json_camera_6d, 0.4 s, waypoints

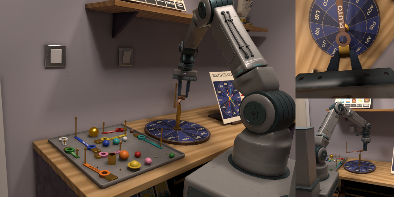R 173 -20 1225, -7 97 21, -94 -14 30, 25. Base. Camera 423, 6 -97 -22
{"arm": {"position": [0.173, -0.020, 1.225], "rotation": [-0.322, 0.180, -0.929, -0.944, -0.136, 0.301], "gripper": 0.025}, "base": [0.000, 0.000, 0.000]}

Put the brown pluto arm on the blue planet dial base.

{"arm": {"position": [0.163, 0.063, 1.238], "rotation": [-0.329, 0.181, -0.927, -0.942, -0.137, 0.308], "gripper": 0.001}, "base": [0.000, 0.000, 0.001]}
